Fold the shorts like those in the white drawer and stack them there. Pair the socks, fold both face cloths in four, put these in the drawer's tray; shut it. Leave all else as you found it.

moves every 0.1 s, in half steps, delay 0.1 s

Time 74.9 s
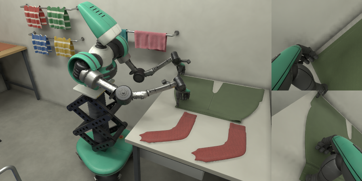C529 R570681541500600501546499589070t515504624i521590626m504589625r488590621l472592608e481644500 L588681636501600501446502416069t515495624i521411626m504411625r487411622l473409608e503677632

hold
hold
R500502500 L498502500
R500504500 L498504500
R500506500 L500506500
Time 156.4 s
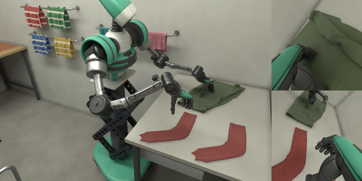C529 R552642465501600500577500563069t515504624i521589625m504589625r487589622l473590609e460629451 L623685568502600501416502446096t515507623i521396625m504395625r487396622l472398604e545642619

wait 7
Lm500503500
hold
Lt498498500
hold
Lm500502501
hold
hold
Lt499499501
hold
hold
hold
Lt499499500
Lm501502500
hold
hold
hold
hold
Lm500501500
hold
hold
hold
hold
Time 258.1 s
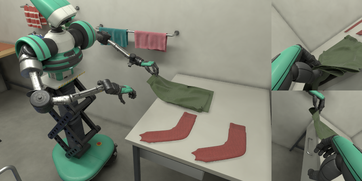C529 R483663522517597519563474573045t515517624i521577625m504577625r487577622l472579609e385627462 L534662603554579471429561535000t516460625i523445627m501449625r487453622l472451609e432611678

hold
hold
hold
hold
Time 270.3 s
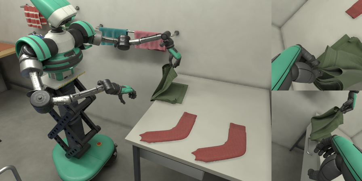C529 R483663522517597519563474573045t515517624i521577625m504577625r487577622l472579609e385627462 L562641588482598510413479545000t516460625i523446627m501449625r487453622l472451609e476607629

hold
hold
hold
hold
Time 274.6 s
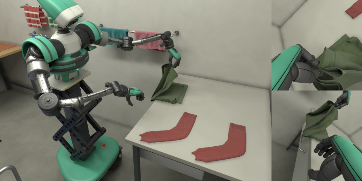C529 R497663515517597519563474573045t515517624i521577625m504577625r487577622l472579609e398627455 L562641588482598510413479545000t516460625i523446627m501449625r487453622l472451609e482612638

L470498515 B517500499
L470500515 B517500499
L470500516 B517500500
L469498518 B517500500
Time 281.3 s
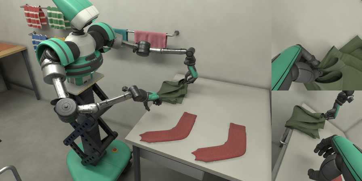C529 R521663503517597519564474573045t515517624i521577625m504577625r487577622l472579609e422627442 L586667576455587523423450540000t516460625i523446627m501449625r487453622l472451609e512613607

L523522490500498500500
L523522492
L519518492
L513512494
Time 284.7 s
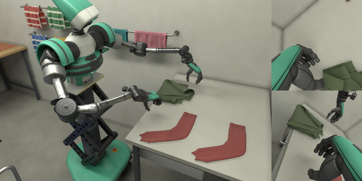C529 R520663503517597519564474573045t515517624i521577625m504577625r487577622l472579609e422627442 L595660569488599505406487532044t515483624i521424626m504423626r487423622l473421609e506617618

hold
L494500499499496496500t500503500i500498500m500498500r500498500l500498500
L485502497500492488500t500502500
L479504496499486482500t500506500i500494500m500494500r500494500l500495500
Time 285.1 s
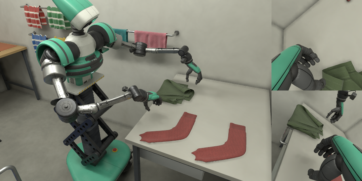C529 R521664503517597519564474573045t515517624i521577625m504577625r487577622l472579609e422627442 L594660569490599504405489531047t514484624i521422626m504422626r487422622l473420609e506618619

L474504493496484478500t501502500i500498500m500498500r500498500l500498500
L472506493496482478500t501506500i500494500m500494500r500494500l500494500
L473508495496482478500t500502500i500498500m500498500r501498500l500498500
L475508496496482478500t500507500i500493500m500493500r501493500l500494499
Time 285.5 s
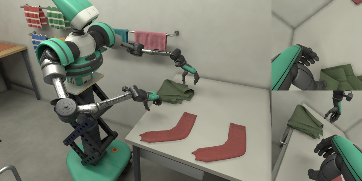C529 R520663503517597519564474573045t515517624i521577625m504577625r487577622l472579609e422627442 L590661567505600502402505519057t515489624i521417626m504417626r487416622l473414610e500621627

L475508498496482476500t500502500i500498500m500498500r500498500l500499500
L478508500496482476500t500507500i500494500m500494500r500494500l500497499
L480508502498482478500t500503500i500498500m500498500r500498500l500498500
L480508502498482478500t500508500i500493500m500493500r500493500l500493498
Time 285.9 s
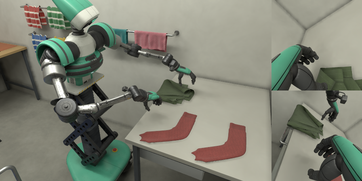C529 R520663503517597519564474573045t515517624i521577625m504577625r487577622l472579609e422627442 L585662567522598501403522505068t515494625i521412626m504412626r488411622l473411609e495624632

L480510502498482478500t500503500i500497500m500497500r500497500l500496499
L485510505500482478500t500507500i500493500m500493500r500493500l500494498
L485512505502482477500t500503500i500497500m500497500r500497500l500497499
L485512505504482477500t500508500i500492500m500492500r500492499l499493497
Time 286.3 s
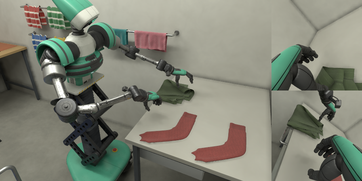C529 R520663503517597519564474573045t515517624i521577625m504577625r487577622l472579609e422627442 L582664568538593504408538492081t515501625i521405626m504405626r488405622l473405607e490628633

L487512506506482477500t500503500i500497500m500496500r500496499l499496498
L489512508506482477500t500506499i500494499m500493499r500493500l500495497
L490514510504482477500
L492516510504482479500t500505499i500495499m500495500r500495500l500495497
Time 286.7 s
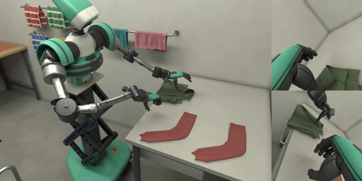C529 R520663503517597519564474573045t515517624i521577625m504577625r487577622l472579609e422627442 L580667570552584513418554482094t515507624i522398625m504398625r487397622l473401605e487633631

L494514511504482479500t500502499i499499499m501498500r500499500l499496498
L494512511505484481500t500502499i499498499m501497500r500498500l499495497
L495510507503490485500
L499504504502494491500m500499500
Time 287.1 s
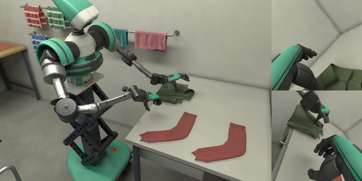C529 R520663503517597519564474573045t515517624i521577625m504577625r487577622l472579609e422627442 L579669573561576523429565474096t515512623i521398625m504394625r487394622l473398604e485638627

hold
hold
hold
L500504500502500498500t500498501i501499500m500503500r500502500l499498499
L502508500503500493500t500494502i501501500r500503500l499502501
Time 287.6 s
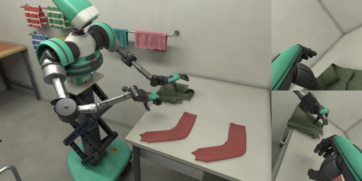C529 R520663503517597519564474573045t515517624i521577625m504577625r487577622l472579609e422627442 L579670573563574524431567474096t515512623i520397625m504394625r487393622l473399604e484639626

L504512499504500489500i500503500m500505500r500504500
L506510501504502487500t500495500i500505500m500505500r500504500l500503502
L509510502504502489500t500496500i500504500m500505500r500504500
L511508506502500491500t500497500i500505500m500505500r500504500l500502501
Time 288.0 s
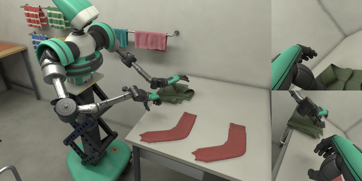C529 R520663503517597519564474573045t515517624i521577625m504577625r487577622l472579609e422627442 L580672573568569526436573476090t515505625i521401625m504399625r487398622l473403606e484640624

L514504508502500491500t500496500m500505500r500504500
L514502510502500491500t500491501i500504501m500502500r500508500l500504502
L514502510503500493500t500499500i500501500m500502500r500501500l500501500
L516500509501500496500t500499500r500505500l500502501
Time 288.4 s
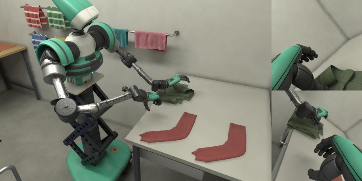C529 R520663503517597519564474573045t515517624i521577625m504577625r487577622l472579609e422627442 L583673575572563527441578478077t515498625i521407626m504405625r488406622l473406607e484640623

L516500509t500489500i500505500m500504500r500505500l500502501
L514498510t500501499i500500499m500502500r500501500l500501501
L512496508t500498500i500502500m500502500r500503500l500503501
L509496504t501485499i500510500m500507500r500506500l500505501
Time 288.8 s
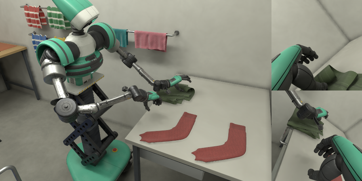C529 R520663503517597519564474573045t515517624i521577625m504577625r487577622l472579609e422627442 L586673577573562528442578478069t515493625i521410626m504407625r488409622l473408608e485640623

L505498503t500501500i500501500m500502500r500501500l499498499
hold
Ll499494498
hold
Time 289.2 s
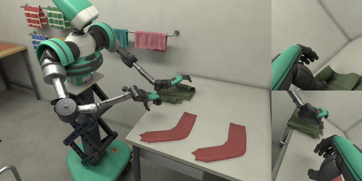C529 R520663503517597519564474573045t515517624i521577625m504577625r487577622l472579609e422627442 L587672577573562528442578478067t515493625i521412625m504410625r488410622l473412609e485640623

hold
hold
hold
hold
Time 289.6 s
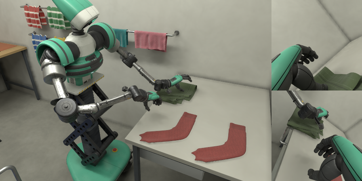C529 R520663503517597519564474573045t515517624i521577625m504577625r487577622l472579609e422627442 L587672577573562528442578478071t515496625i521410625m504410625r488410622l473410609e485640623

hold
hold
hold
hold
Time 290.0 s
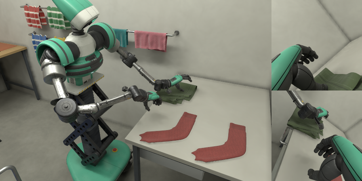C529 R520663503517597519564474573045t515517624i521577625m504577625r487577622l472579609e422627442 L587673577573562528442578478072t515496625i521410625m504410625r488410622l473410609e485640623

hold
R498498498 L500496498t500501500i500501500m500501500l499498499
R492492489502506498500 L493484497500504502500t500498500i500502500r500501500e503488516
R486484478503514495500 L485468495499510504500t501490500i500506500m500503500r500503500l499500500
R477478465507520493500 L476456490499516506500t500497500i500502500
R470474459509524492500 L472452483498518509500t501489500i500507500m500505500r500503500l499500500
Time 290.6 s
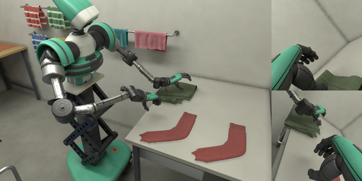C529 R518661498522596520569470566045t515517624i521577625m504577625r487577622l472579609e415626439 L585667576573564522438576482062t515491625i521414625m504412625r488412622l473413610e485636629

R472474456508526490500 L475462476499520506500t500502500i500500501m500502500
R474478458508526490500t500499500 L477478472498522502500t500501499i500501500m500502500r500502500l500499499
R476482460506526491500 L478488469498522500500i500499500l500497499
R479484463504526489500i500501500m500501500r500501500l500501500 L478492467500522500500t500499500m499502500r500502500l500497499
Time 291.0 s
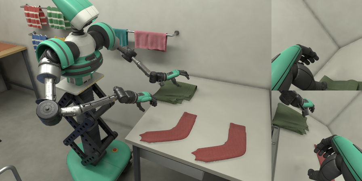C529 R513656490531593520577463552045t515517624i521577625m504577625r487577622l472579609e405625435 L580661570574566512434575489060t515491624i521416626m505415625r488414622l473415610e485633634

R481488465502526487500 L477492465500524500500t500496500i500501500r500502500l499499499
R481488465502526487500t500499500i500501500m500501500r500501500l500502500 L477492464500524498500t500490500i500504500m500503500r500503500l499501499e503484514
R483488464502526487500i500501500l500501500 L476492460500522498500t500498500i500501500m500501500l499500499
R485488464502526487500t500498500i500501500m500501499r500501500l500501500 L476492458500522498500t500491500i500505500m500504500r500502500l499500498
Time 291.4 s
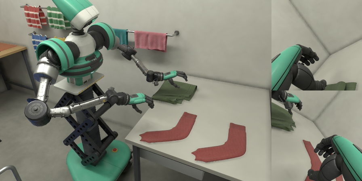C529 R509653481544589514582454533047t515516624i521578625m504578626r487578622l472581609e390624434 L575659561575566498434575502051t515484624i521418626m504417625r488417622l473418611e484630638

R489490463502526487500i500501500m500501499 L474494456500522500500t500503500i500501500m500502500l499499499
R492492465501526486500i500501500m500502500r500502500l500501500e461522521 L473496454500524500500t500502500i500502500m500502500r500502500l499495498
R494492465502528487500i500501500 L473496452500524500500l500500499
R494492465502528487500t500499500i500502500l500501500 L473494450498522498500t499500500i500502500m500502500r500503500l500501499
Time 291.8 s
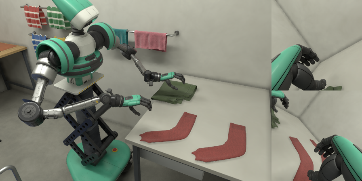C529 R508651474555583506582445516050t515515624i521579625m504580625r487580622l472582609e382629438 L569658550574566485436575514050t515485624i521420626m504420625r488419622l472415609e484629638

R495494464502528487500l500501500 L470496449498522498500t500495500i500503500m500501500l500504500
R498494466500526488500t500498500m500501500r500501500l500502500 L470496447500524500500t500498500i500502500m500502500r500502500
R502496465500526488500l500501500 L469496443500524500500t500495500i500503500m500502500r500502500l500503500e508502490
R504498467502528487500i500501500m500501500r500502500l500501500 L468498439498522500500t501489498i500507499m500504499r500502500l500503500e510506486
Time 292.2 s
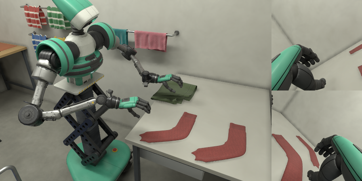C529 R508649467562579497579438502052t514513624i521580625m504580625r487581622l472583609e377636445 L563658540571565474439576523046t515483624i521423626m504421625r488421622l473419609e484630637

R506500468501528486500m500501500 L468498437498522498500t500499500i500502500m500501500r500502500
R507500470500526488500t501499500m500501500l500501500 L468498439500522498500m500502500r500502500l500502500
R506500477500522490500 L472498448500520500500
R505500483501518492500 L478500459500514500500
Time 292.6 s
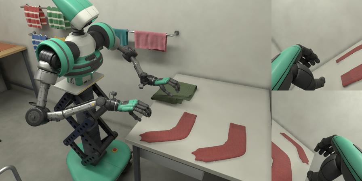C529 R509649459568572485570431485054t515512624i521581625m504581625r487582622l472584609e376648463 L556657525566565462444576532041t515480624i521425626m504424625r488424622l473422609e486633633

R504500491 L488500478500508500500t500501500
hold
L500500500
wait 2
L500498500e479520496
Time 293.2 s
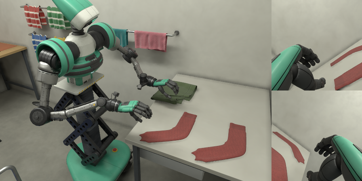C529 R510649458568571482568429482054t515512624i521581625m504582625r487582622l472584609e377650466 L554658522565565460445576534041t515481624i521425626m504425625r488424622l473422609e486634631

L500498498e455542488
Le440554483
Le436554475
L500498500e433552469
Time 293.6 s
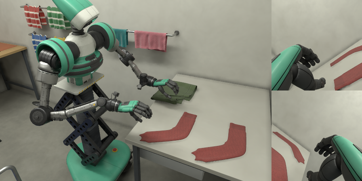C529 R510649458568571482568429482054t515512624i521581625m504582625r487582622l472584609e377650466 L554657522565565460445576535041t515481624i521425626m504425625r488424622l473422609e479641629

Le434546463
L500498498e436542459
Le437538455
Le443532454
